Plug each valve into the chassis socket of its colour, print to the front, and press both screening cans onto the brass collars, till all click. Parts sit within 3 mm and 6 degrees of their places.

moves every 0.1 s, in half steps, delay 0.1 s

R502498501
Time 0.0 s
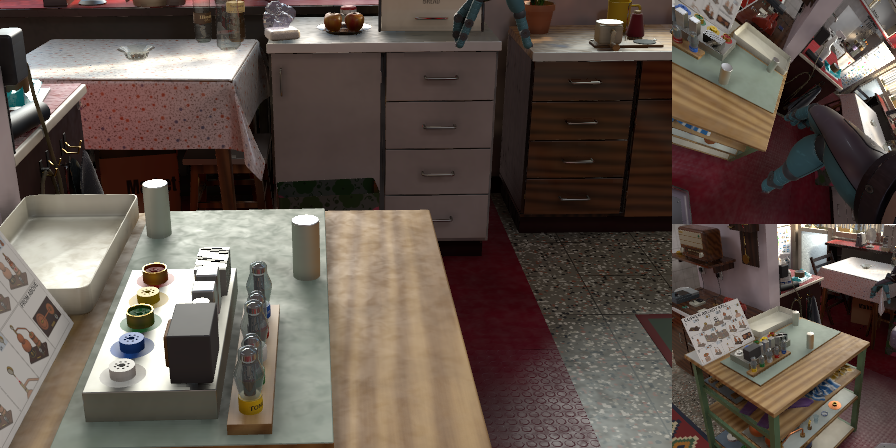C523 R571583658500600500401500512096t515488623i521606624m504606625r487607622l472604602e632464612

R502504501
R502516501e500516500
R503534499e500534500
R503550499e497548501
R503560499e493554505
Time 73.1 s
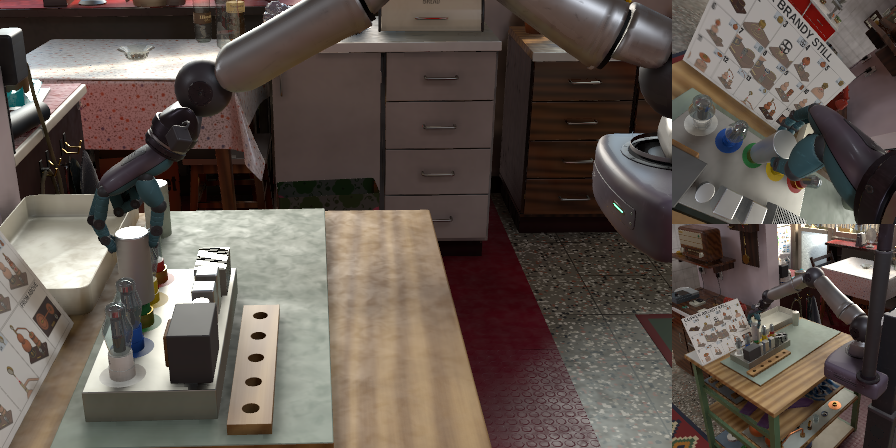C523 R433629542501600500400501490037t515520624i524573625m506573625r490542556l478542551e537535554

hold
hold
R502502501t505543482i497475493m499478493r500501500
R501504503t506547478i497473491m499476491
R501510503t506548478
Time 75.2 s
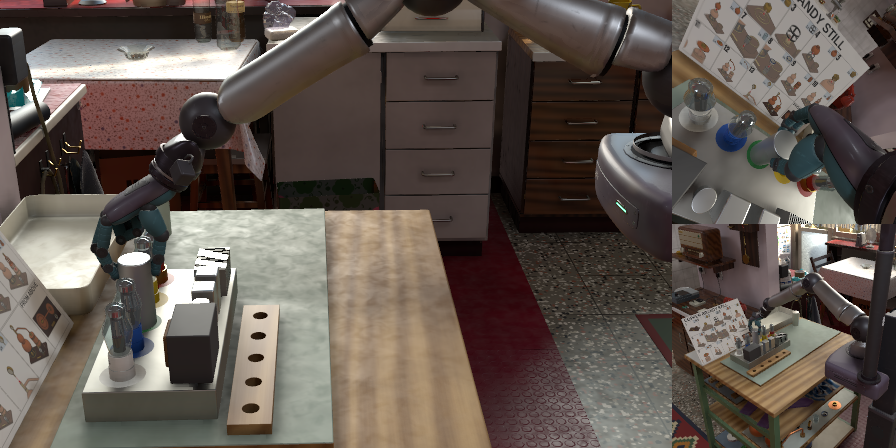C523 R432639543499600499400499491037t515519624i523571625m507571624r490543556l478542551e535541554

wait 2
R511528501
R508518502
R506504501
R506494501
R504492500
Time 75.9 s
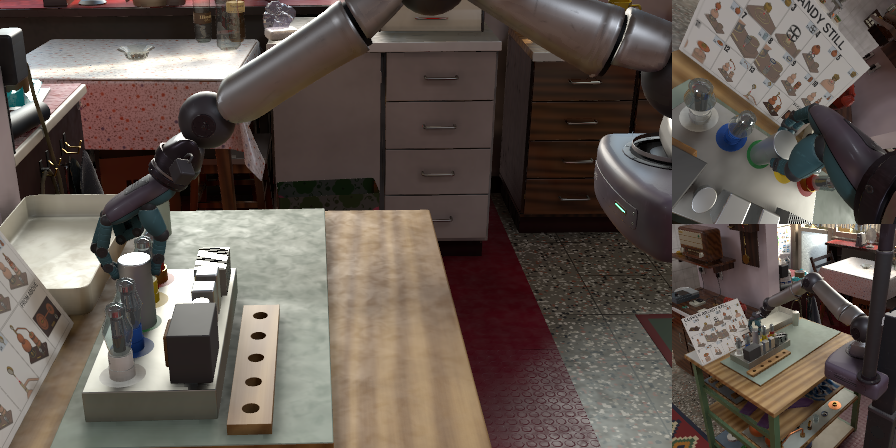C523 R432638543500600499400500491037t515519624i523572625m507571624r490543556l478542551e535540554

hold
hold
hold
R504496502t502527493i499487497m499488496
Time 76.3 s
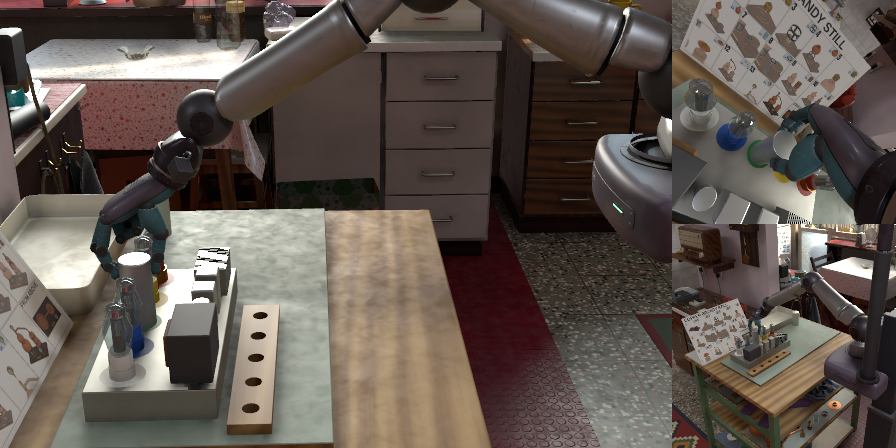C523 R432638543501600499400501491037t515519624i523572625m507571624r490543556l478542551e535540554

R504494502t500499500i500499500m500499500
R504482502t500498500i500502500m500502500
R504462500t500496500i499504500m501504500
R504438500500500500500t500490499i499510500m500510500r500499502l500499501
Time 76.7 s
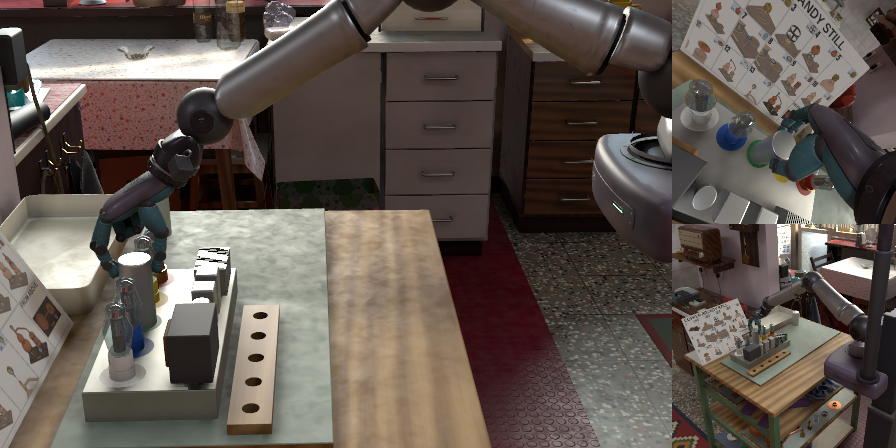C523 R433636543501600499400501491043t515516624i524575625m507575625r490543556l478542551e536538554

R504422500502500501500t500488500i500515500m500515500r500498504l501497503
R502428501t500493500i500509500m500510500r500499503l500499504
R502442501t500499500i500502500m500503500r500499506l500499503
R502464501t500502500i500498500m500498500l500499505
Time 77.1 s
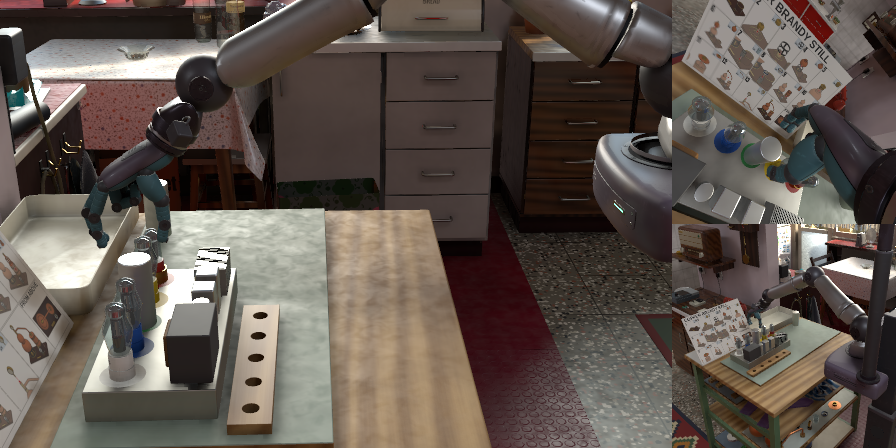C523 R433624543501600500400501490065t515507624i523587625m507587625r490541561l478540554e539532554

R502482501499500502500r500499505
Rr500500502l501500504
Rr500500502l501500502
hold
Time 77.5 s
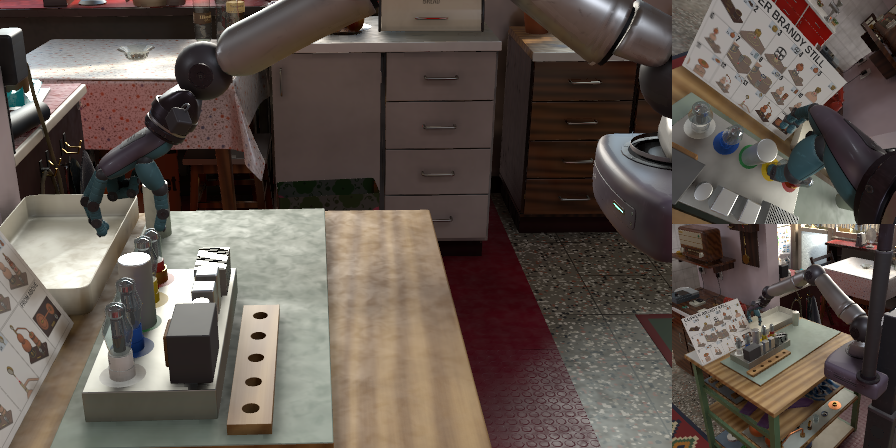C523 R433622543500600500400500491062t515508624i523585625m507585625r490540565l479539559e539530554

hold
B500497500
B500490500
B500480500
B500470500
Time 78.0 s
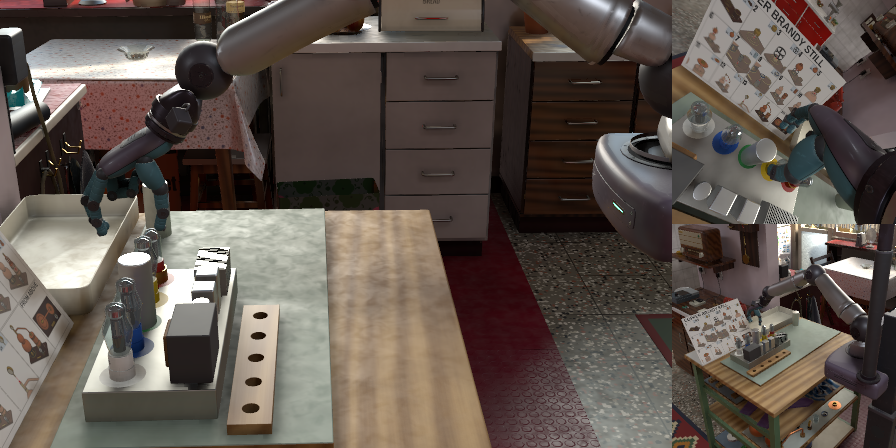C523 R433622545500600500400500490062t515508624i523585625m507585625r490540566l479539560e539530558

B500461500
B500453500
B500446500
B500440500
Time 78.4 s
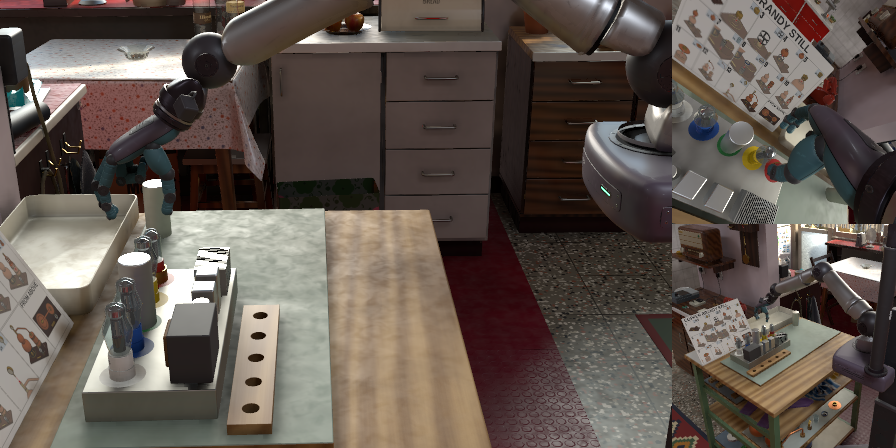C523 R432622564500600500400500491062t515508624i523585625m507585625r490540566l479539560e539530578

B500437500
B500435500
B500434500
B500434500
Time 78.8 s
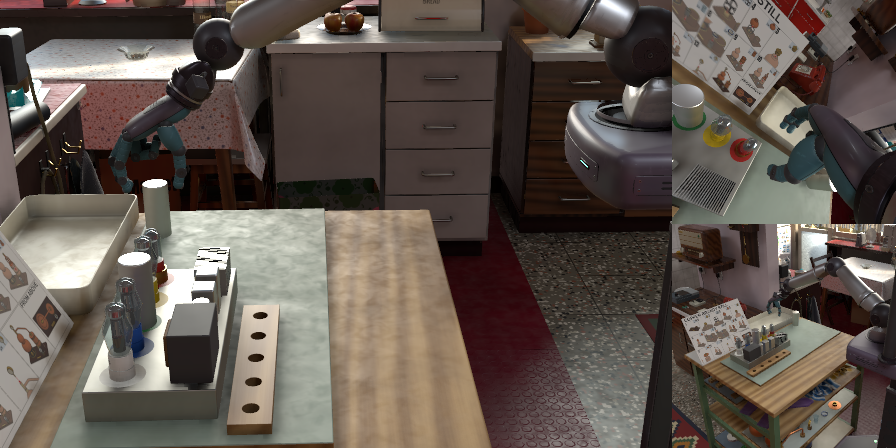C523 R432622588500600500400500491062t515508624i523585625m507585625r490540566l479539560e538530599

B500437500
B500441500
B500447500
B500454500
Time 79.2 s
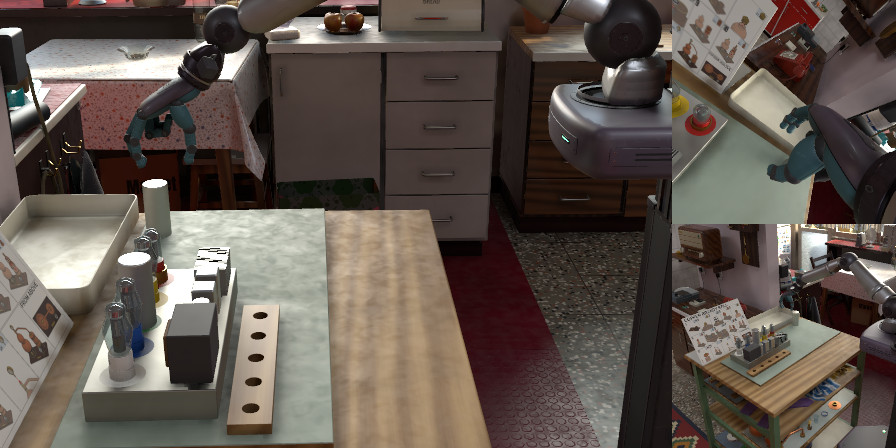C523 R431622617500600500400500490062t515508624i523585625m507585625r490540566l479539560e538530627

B500462500
B500471500
B500481500
B500491500
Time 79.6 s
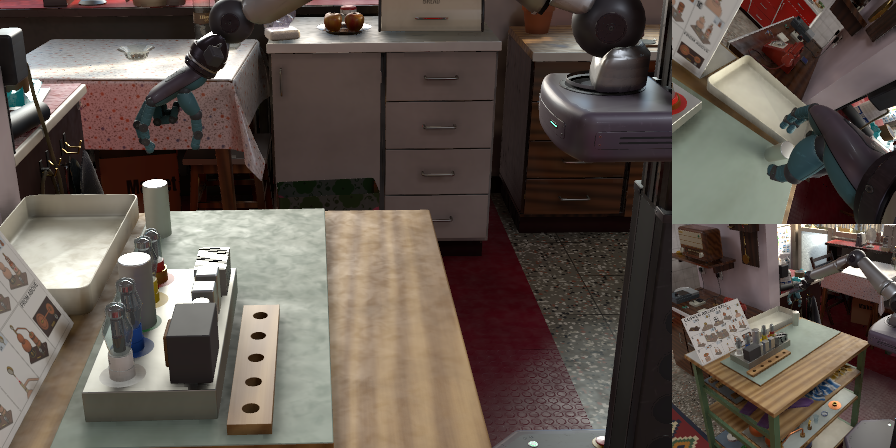C523 R431622634500600500400500490062t515508624i523585625m507585625r490540566l479539560e537530645

hold
hold
hold
hold
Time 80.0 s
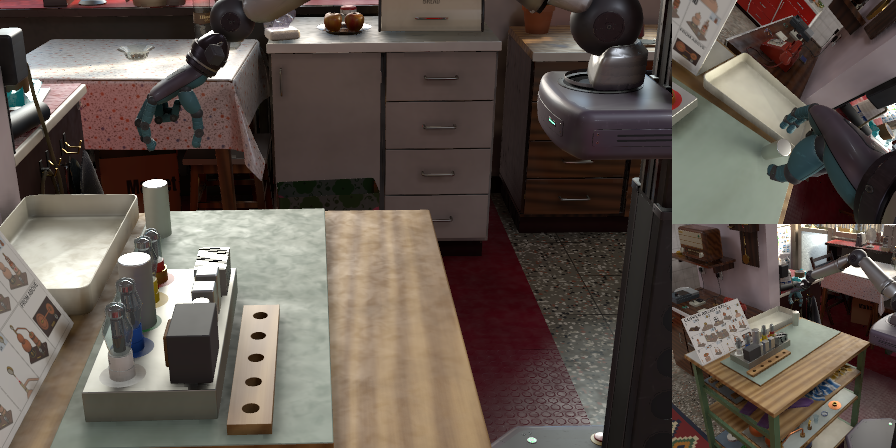C523 R431622636500600500400500490062t515508624i523585625m507585625r490540566l479539560e537530647

R492510512500506500500
R480522523500512500500
R464540538500522500500
R452556552500530500500
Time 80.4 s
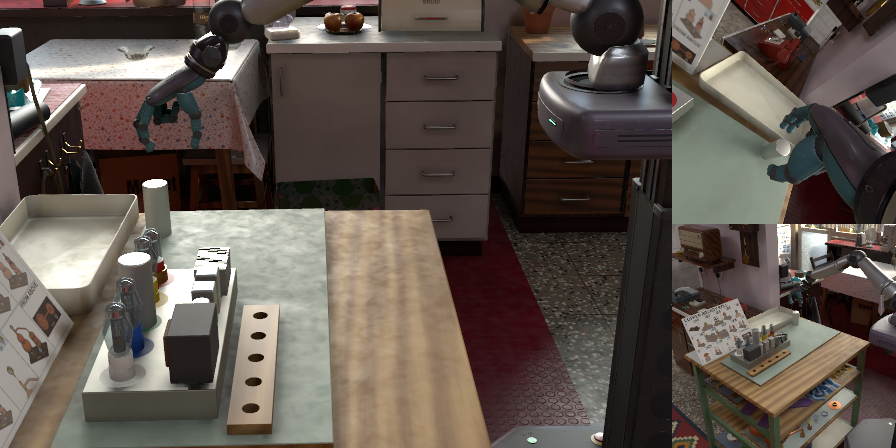C523 R428624638500600500400500495062t515508624i523585625m507585625r490540566l479539560e535535646

R448566557500534500500
R450572553500532500500
R466564539501524503500
R483554521501514503500
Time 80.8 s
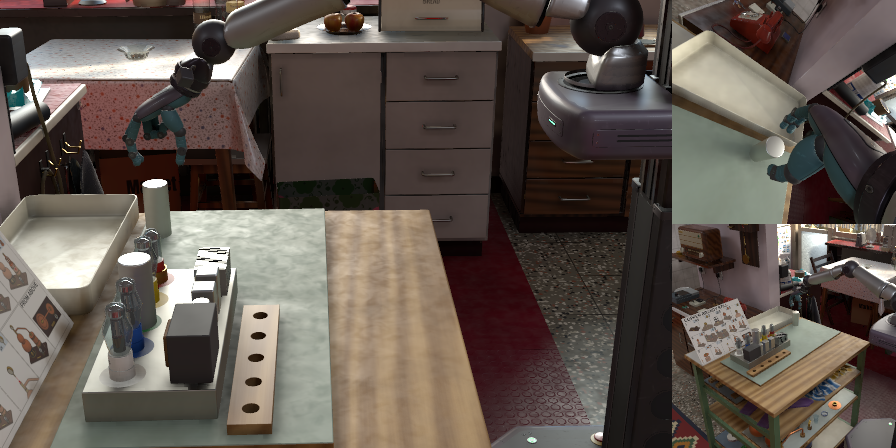C523 R419636648501600499401501514062t515508624i523585625m507585625r490540566l479539560e529553643

R496530509
R501514503
hold
hold
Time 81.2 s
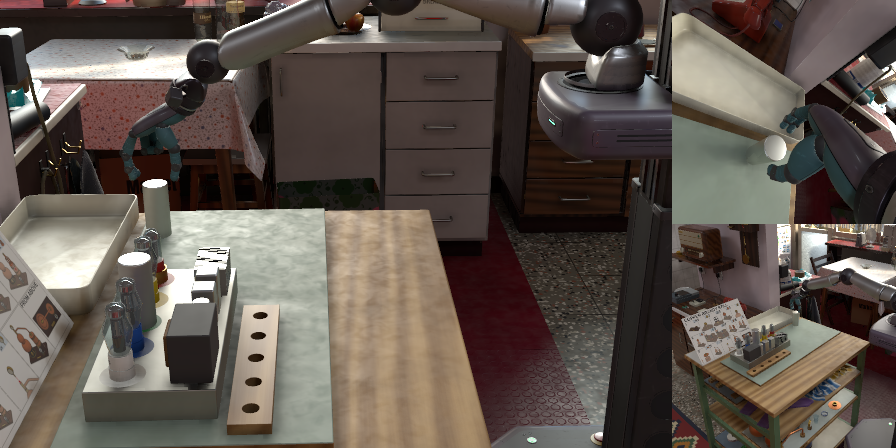C523 R418641649500600500402500518062t515508624i523585625m507585625r490540566l479539560e528557643

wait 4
R503498499
hold
hold
R502516501
R504534502
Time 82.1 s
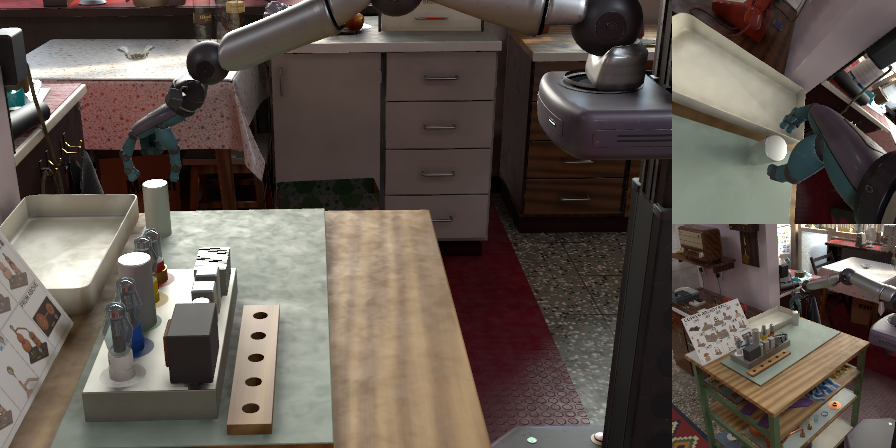C523 R417642649500600500402500518062t515508624i523585625m507585625r490540566l479539560e528557642

R504542502
R504534502
R503518499
hold
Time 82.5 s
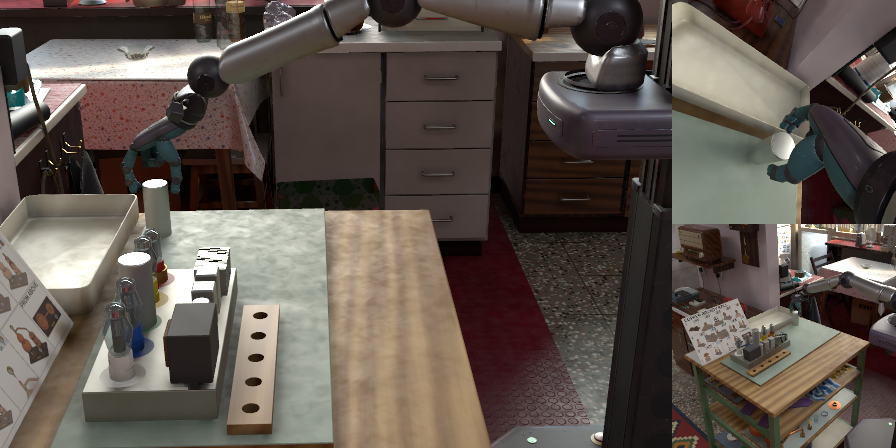C523 R417648649500600500402500518062t515508624i523585625m507585625r490540566l479539560e527561642

hold
hold
Rt500507500i500494500m500494500
R502500501t500513500i500488500m500488500
Ri500488500m500488500
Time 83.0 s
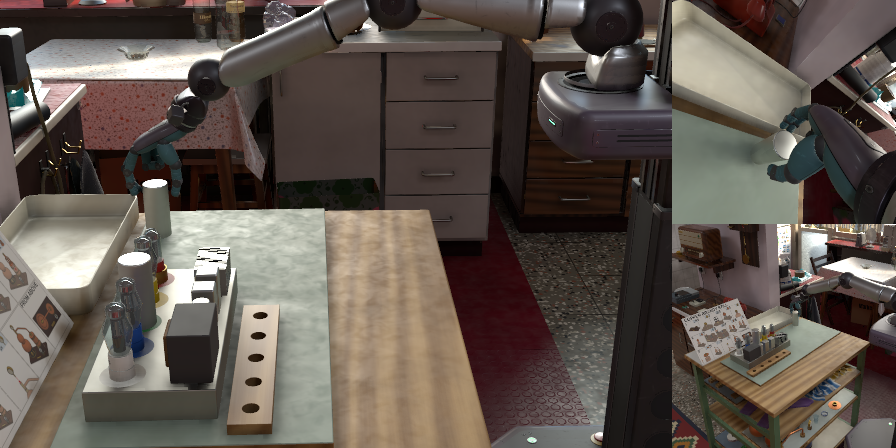C523 R418649649500600500402500518059t515509624i523584625m507584625r490540566l479539560e527562642

Rt500511500i500488500m500488500
R504498502t501504499i500498499m499498499
Rt502520495i499493498m499493497r500500497l500500498
Rt503535489i498486496m499487494l500500497
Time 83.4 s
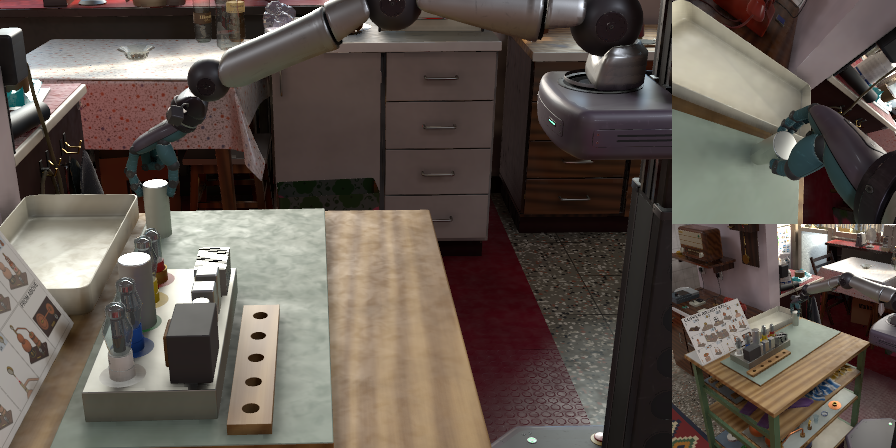C523 R417649649500600500402500518041t515518624i524574625m506574625r490540566l479539560e527562642

R503496499t503537487i498482495m500484494r500500497l501500497
R504482493t503537487i498479495m500480494r500500497l501501497
R506466483500498500500r500500497
R510448456500494500500r500500497l500500498
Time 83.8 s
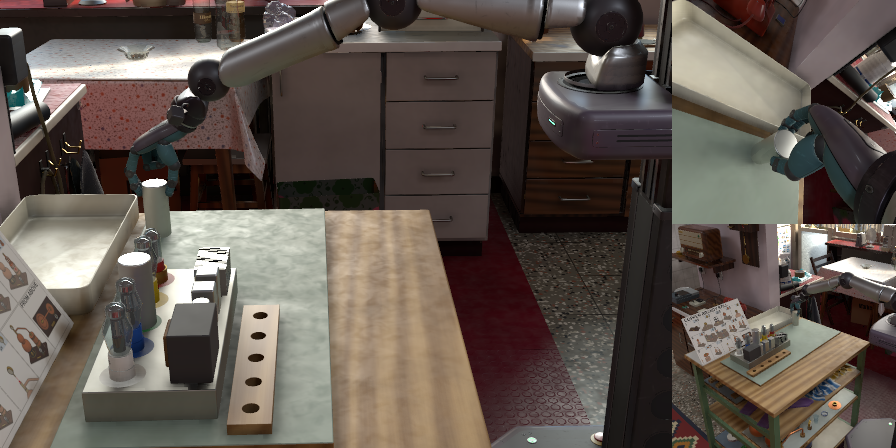C523 R418649649500600500402500518038t515521624i524574625m506574625r490540562l479539556e527562642

R517440428500490500500m499481493r500500497l500500498
R522434404500488500500
R526434392500486500500t503538486r500501497l500501498
R526436388500484500500
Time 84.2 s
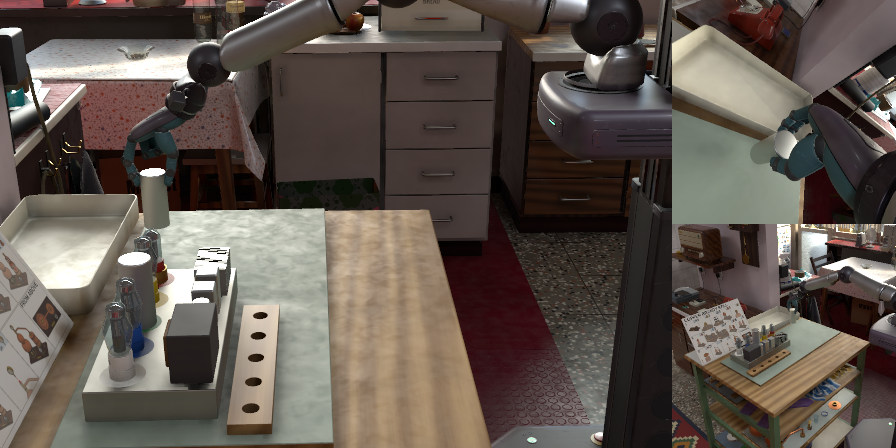C523 R419639638500600500401500513038t515520624i524573625m506573625r491540559l479540553e529551637

R526438388500484500500
R526438388500484500500r499501499l500501499
R526438388499484497500
R526440388499484497500
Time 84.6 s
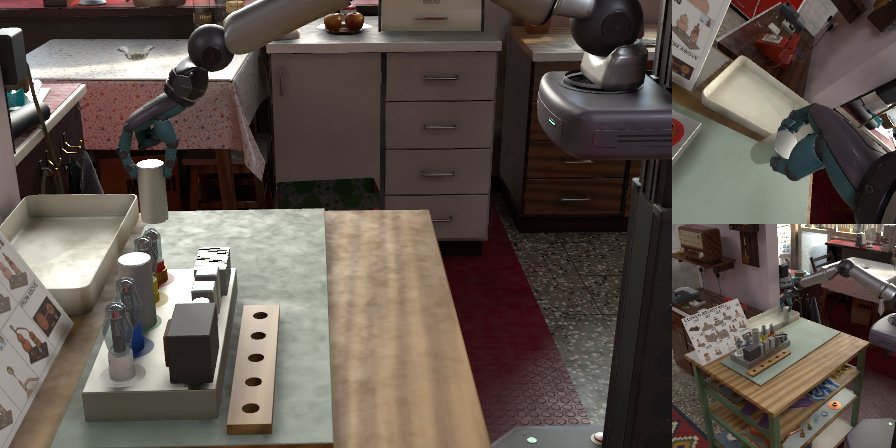C523 R423629618499600500400499504038t515520624i524573625m505573625r490541557l479541552e532540628

R526442388500484500500t502538486r500501499l500501499
R524444387500484500500
R525444390500484500500
R523450393498486499500
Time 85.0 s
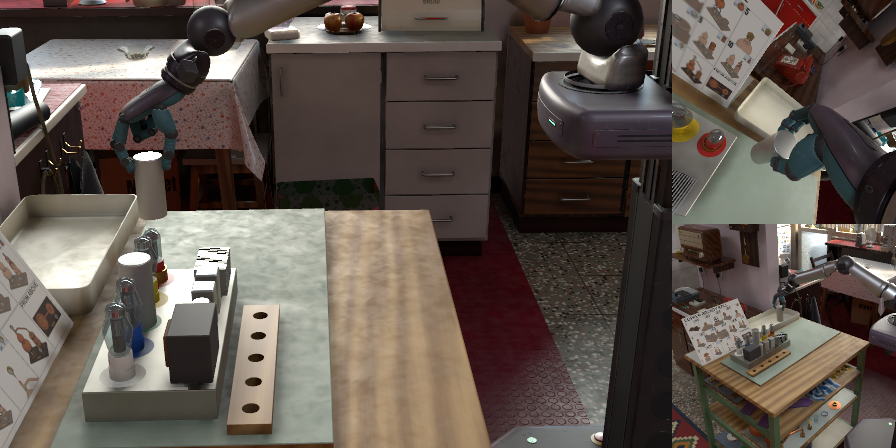C523 R427619598500600500400500494038t515520624i524573625m505573625r490542556l478542551e536534620

R522458400498486499500
R519480420500488500500
R515500447500490500500
R508508475
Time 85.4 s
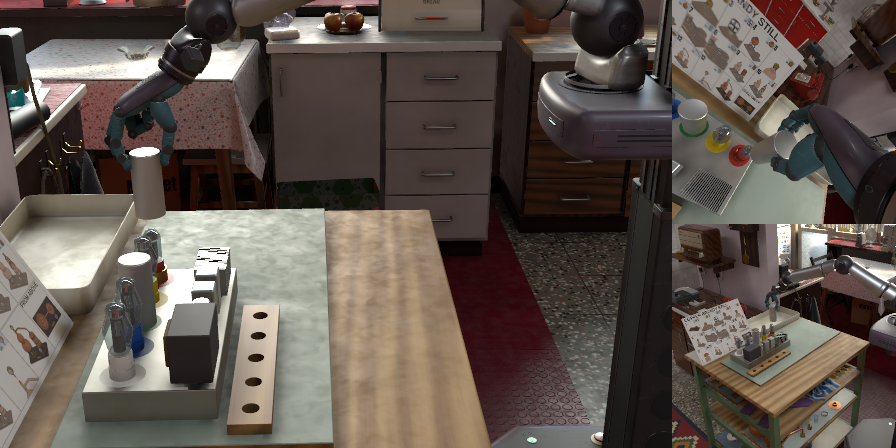C523 R431612579500600500401500485038t514520624i524573625m505573625r490542556l478542551e538532613

R504504491
hold
hold
hold
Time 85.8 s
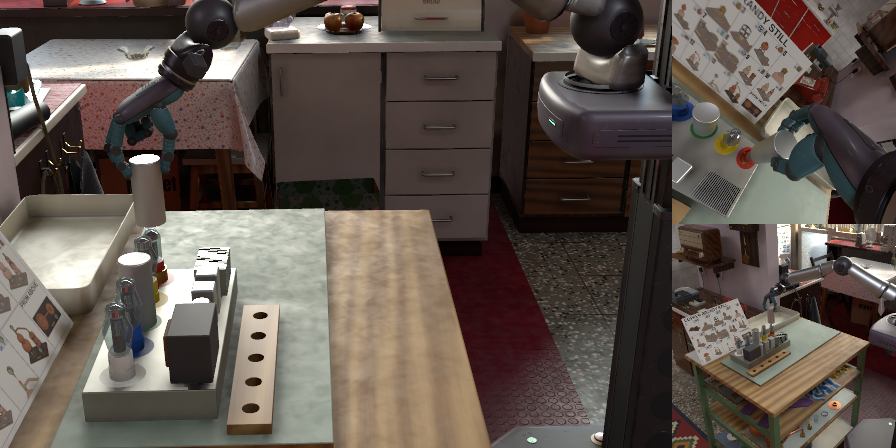C523 R431613577500600500401500483038t514520624i524573625m505573625r490542556l478542551e538533612

hold
hold
hold
R502498505
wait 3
R500504500499500502500
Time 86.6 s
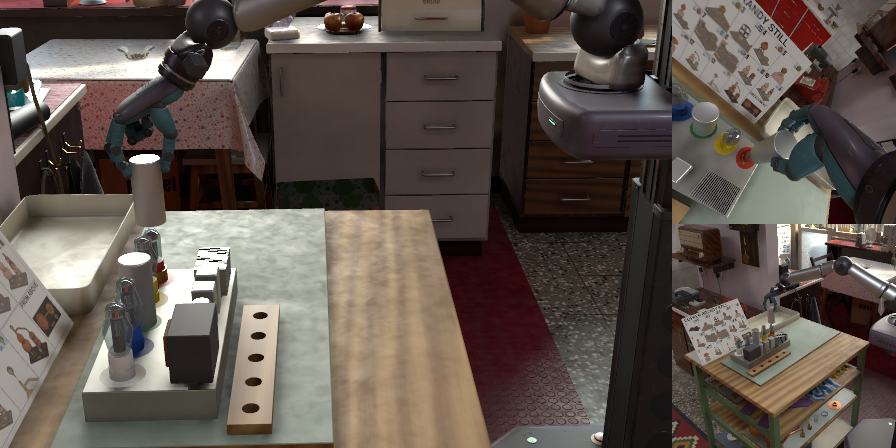C523 R431613577500600500401500484038t514520624i524573625m505573625r490542556l478542551e538533612

R500514500
R500532500
R502546501
R502560501
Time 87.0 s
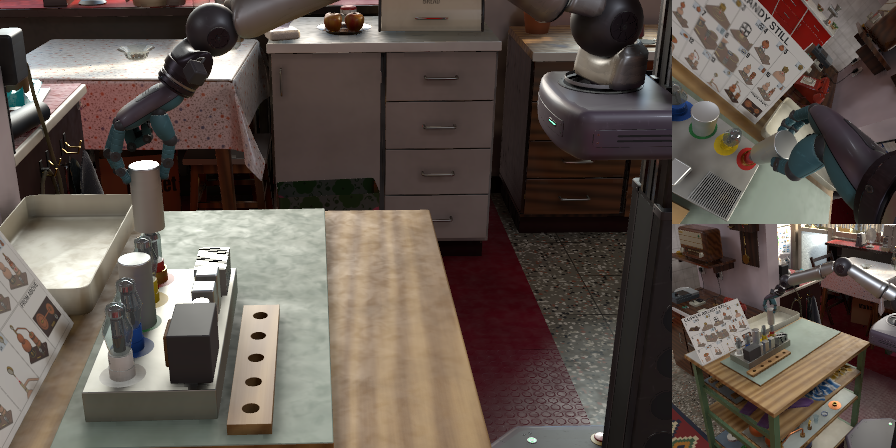C523 R431616577500600500401500483038t514520624i524573625m505573625r490542556l478542551e537534612

R502566501
R503560504
R503550504
R503530504
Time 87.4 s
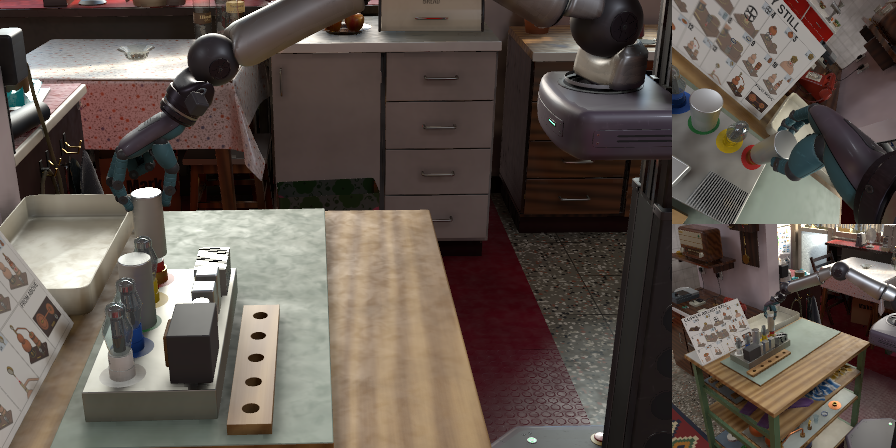C523 R431627577500600500401500483038t514520624i524573625m505573625r490542556l478542551e535540611

R504514502
hold
hold
hold
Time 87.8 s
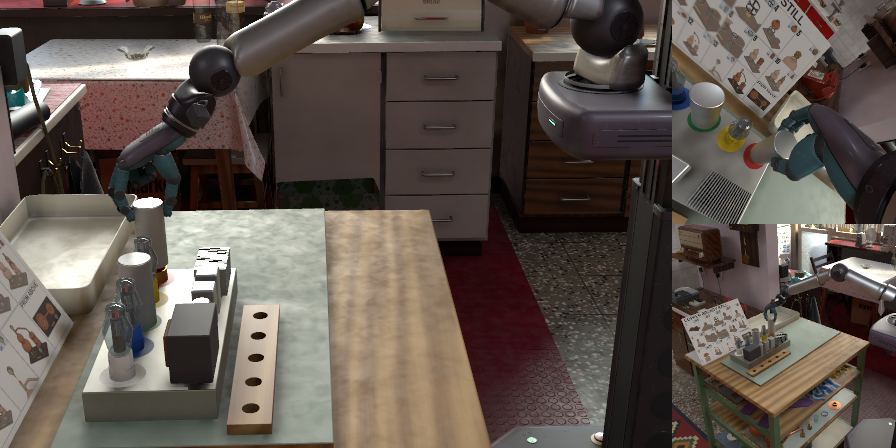C523 R431631577500600500401500484038t514520624i524573625m505573625r490542556l478542551e535542611

hold
R501500503t505545480i497475492m500477490r500501500
R503504504t505547479i497474492m500476490
R503510504
R503514504
R501520503t505548478
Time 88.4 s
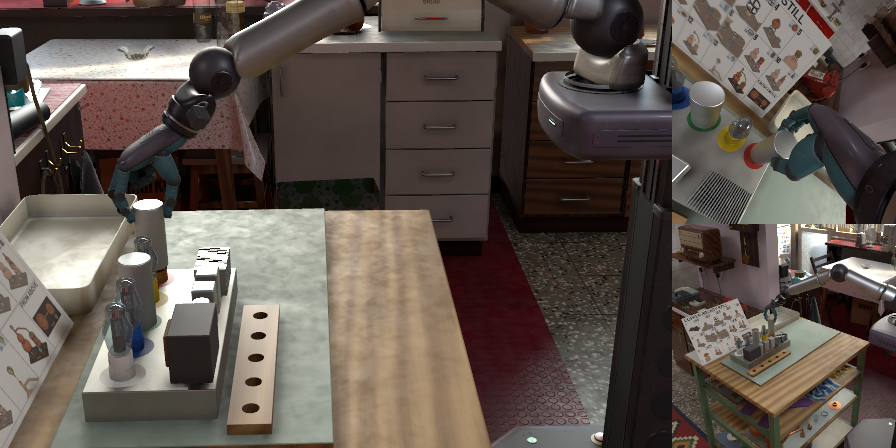C523 R431631577500600500401500483037t514521624i523573625m506573625r490543556l478542551e535542610

R502522501
R502526501
R504526502
R504526502
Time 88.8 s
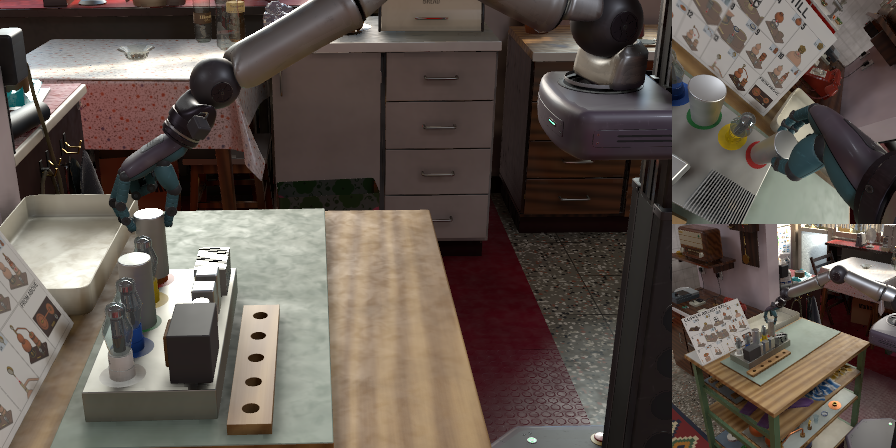C523 R431636577500600500401500484037t513521624i524573625m506573625r490543556l478542551e534546610

R505522503
R505522503
R505528504
R505532504
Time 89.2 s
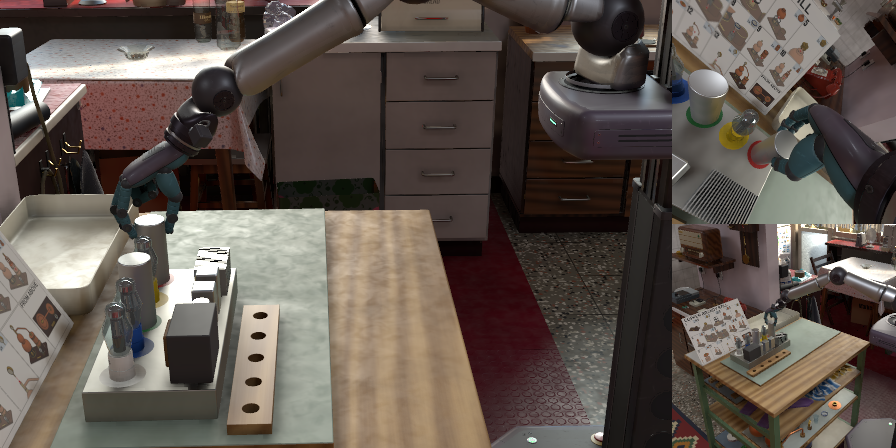C523 R431638577499600499401499484037t513521624i524573625m506573625r490543556l478542551e533546610

R507534504t507548478
R507536504
R507538504
hold
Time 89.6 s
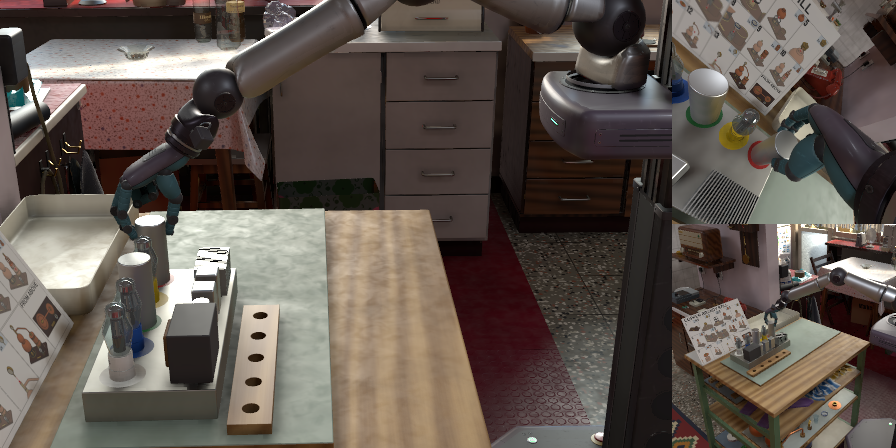C523 R431639577498600499401498483037t513520624i524572625m506572624r490543556l478542551e533547610

hold
hold
R506526505
R505516504
R505502504
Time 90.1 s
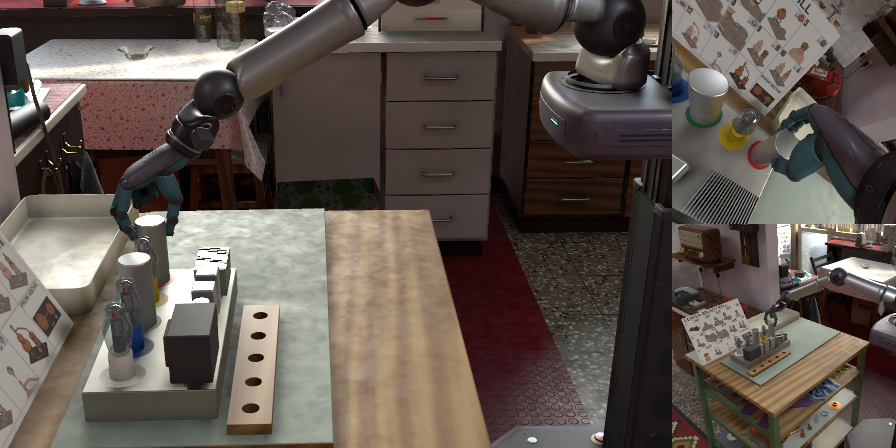C523 R431639577498600499401498483037t513520624i524572625m506572624r490543556l478542551e533547610

R503492504
R503490504
hold
hold
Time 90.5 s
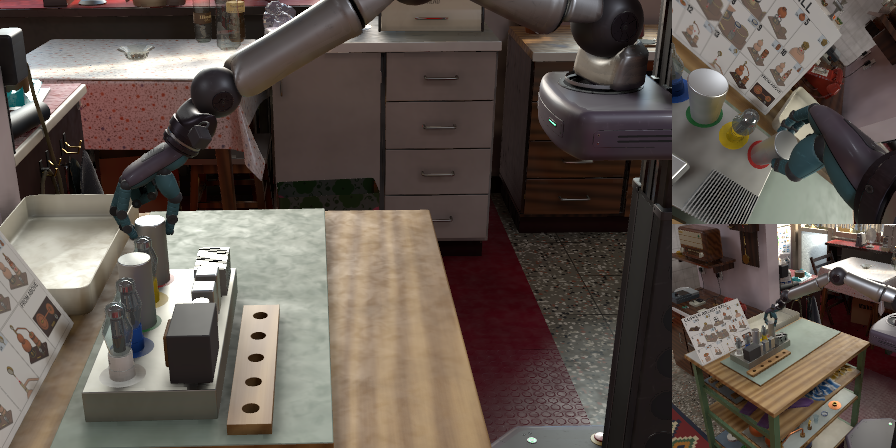C523 R431638577500600500401500483037t513519624i524572625m506572624r490543556l478542551e533546610

Rt505539487i498482495m500482494
Rt502514498i499494499m500494499
R504474502t500499500i500501500m500501500
R505448503t500497500i500503500m500503500
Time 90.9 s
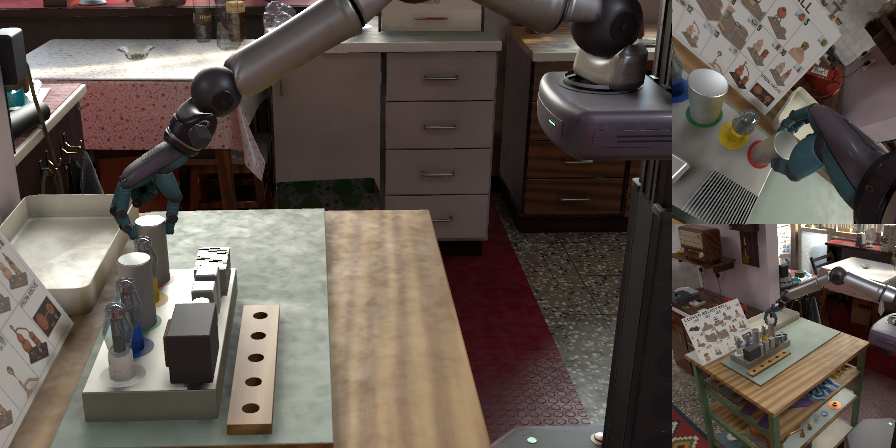C523 R431638577499600500401499483038t513519624i524572625m506573625r490543556l478542551e533546610

R515412505t500495499i500504500m500504499
R532394511t501484499i499517500m500517500r500498504l500498503
R559398520t501487500i499514500m500515501r500499503l500499503
R578412527t501492500i500508500m500508501r500498507l501498506
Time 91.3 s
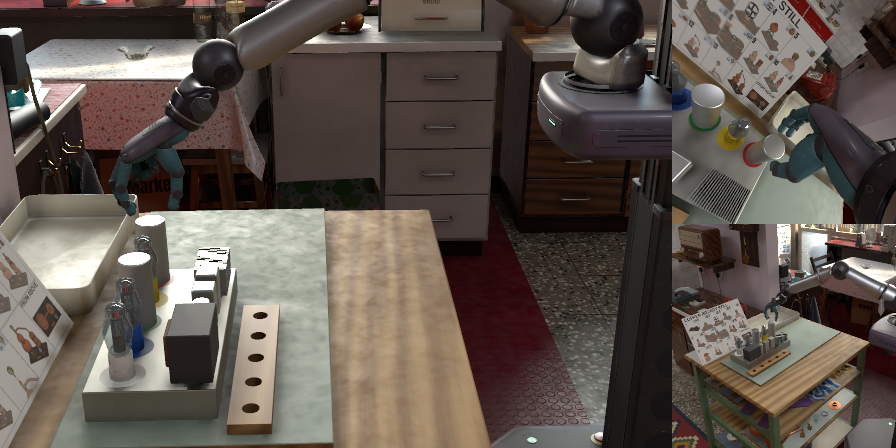C523 R434623578499600499401499484061t514508624i524584626m506585625r490542558l478541552e539531612

R582436529t501500500r500500504l500499503
R569456523r500500504l501498503
R542478514r500500502l501499503
Rr500500502
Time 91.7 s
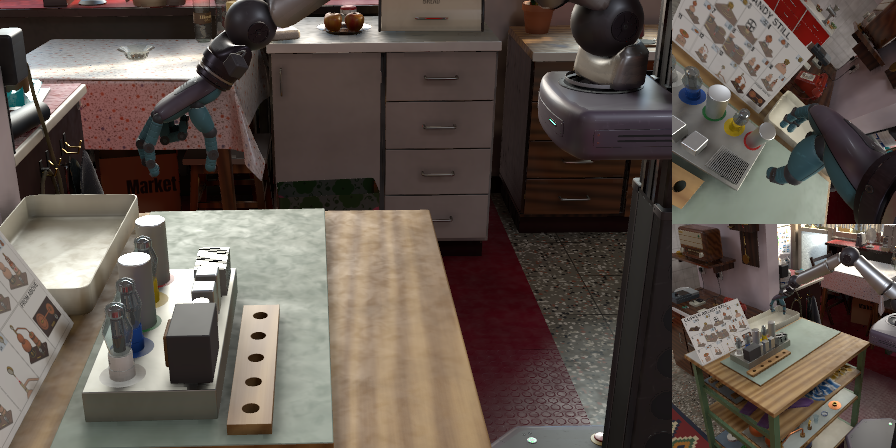C523 R445613582499600500401499484068t514505624i524588626m506588625r490541563l478539556e546518614

R507498504
Rr500499501l500500501
Rr500499501
hold
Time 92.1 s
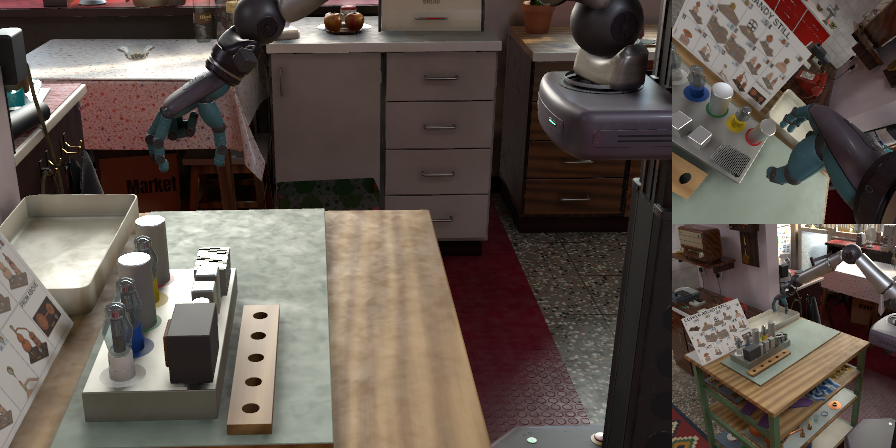C523 R448612582500600500401500484068t515505624i524588626m506588626r490541565l479539559e548516614

Rr500500501
hold
hold
hold
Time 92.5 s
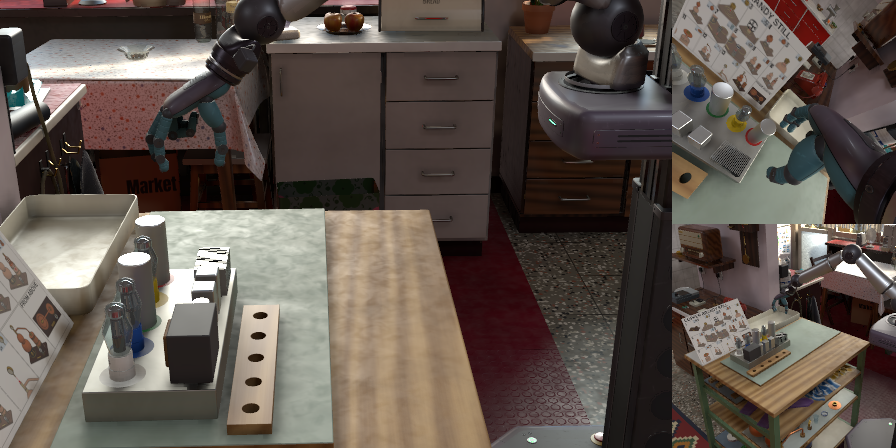C523 R448612582500600500401500484068t515505624i524588626m506588626r490541566l479539559e548516614

hold
hold
hold
hold
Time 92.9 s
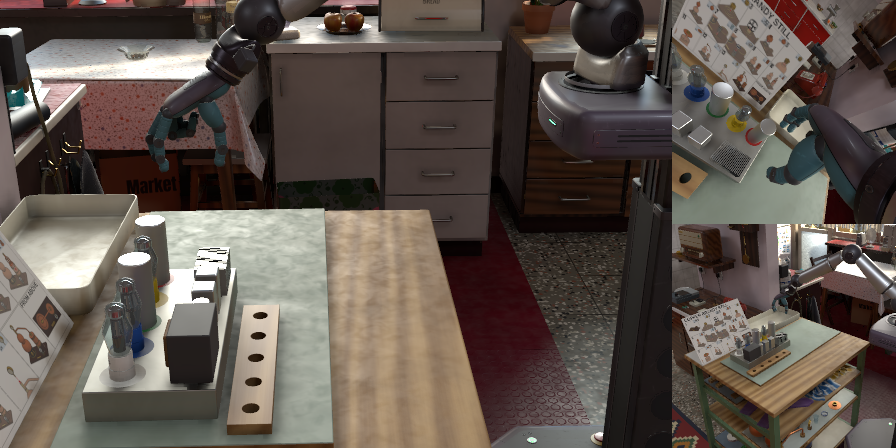C523 R448612582500600500401500484068t515505624i524588626m506588626r490541566l479539559e548516614

done
